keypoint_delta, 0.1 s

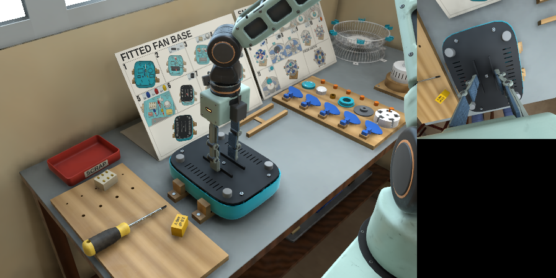R 30 599 743, 0 100 1, 74 0 67, 45. Base. Camera 1469, -1 59 81, 100 1 0

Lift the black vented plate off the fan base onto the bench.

R500496500507501506493501494 B500500500
